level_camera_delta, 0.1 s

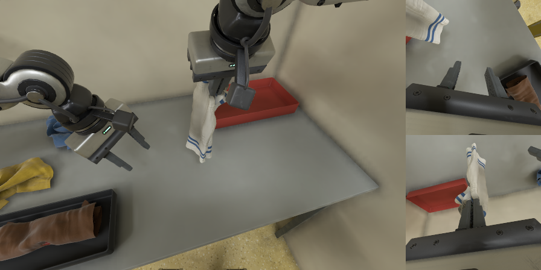R 25 195 294, -12 88 46, -97 0 -26, 3. L -153 324 225, 29 95 8, -53 23 -82, 50. Base. Head 0 49. Camera 487, 0 75 66, 100 0 0

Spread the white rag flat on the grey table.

R499484504506500501501 L497500501497486491500 B500500500 E500501
